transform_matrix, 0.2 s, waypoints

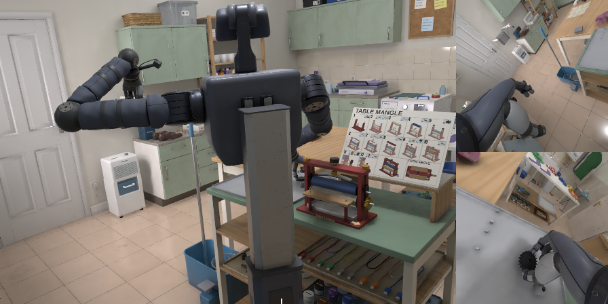R 614 -418 36, 0 -1 -100, 23 -97 1, 23, tips 15 19 124, 15 69 125, 7 44 65, -10 40 58, -21 40 52. L 411 345 512, 0 1 -100, -100 0 0, 75, tips 15 -2 125, 24 -92 125, 6 -92 126, -10 -40 66, -21 -40 59. Base. Camera -1097 319 701, 95 -20 -26, -23 -97 -8
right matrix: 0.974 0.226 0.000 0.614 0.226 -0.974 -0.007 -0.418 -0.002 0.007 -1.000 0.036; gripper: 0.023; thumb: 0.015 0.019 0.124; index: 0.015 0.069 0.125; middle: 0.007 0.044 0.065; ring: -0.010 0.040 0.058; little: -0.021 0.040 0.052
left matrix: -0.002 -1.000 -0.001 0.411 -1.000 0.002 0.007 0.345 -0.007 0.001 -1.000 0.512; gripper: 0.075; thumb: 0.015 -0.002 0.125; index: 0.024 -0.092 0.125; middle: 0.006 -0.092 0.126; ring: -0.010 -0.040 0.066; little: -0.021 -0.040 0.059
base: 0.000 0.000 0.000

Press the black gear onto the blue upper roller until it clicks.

right matrix: 0.979 0.204 -0.014 0.608 0.204 -0.979 0.021 -0.418 -0.009 -0.024 -1.000 0.073; gripper: 0.008; thumb: 0.017 0.041 0.119; index: 0.018 0.049 0.119; middle: 0.007 0.044 0.064; ring: -0.010 0.041 0.057
left matrix: -0.002 -1.000 0.000 0.410 -1.000 0.002 0.007 0.345 -0.007 0.000 -1.000 0.513
